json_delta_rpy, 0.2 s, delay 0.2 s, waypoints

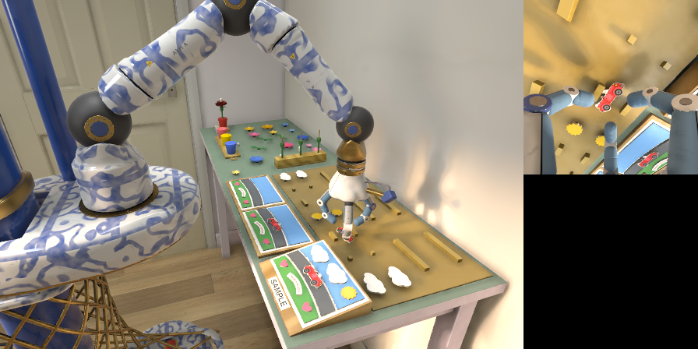R 546 -121 21, 0 -1 -100, -100 -3 0, 47, tips 0 -32 133, 27 16 133, -27 16 133. Base. Camera 191 -660 470, 25 86 -44, 96 -29 -3

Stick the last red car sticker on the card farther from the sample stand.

{"arm": {"position": {"x": 4.4, "y": 6.2, "z": 1.1}, "rotation": {"roll": -4.9, "pitch": -1.9, "yaw": -10.8}, "grip": 0.34, "thumb": {"thumb_x": 0.0, "thumb_y": -0.1, "thumb_z": -0.1}, "index": {"index_x": 0.0, "index_y": 0.4, "index_z": 0.0}, "middle": {"middle_x": 0.1, "middle_y": 0.5, "middle_z": 0.1}}, "base": {"forward": -0.1, "left": -0.1, "turn_left": 0.0}}
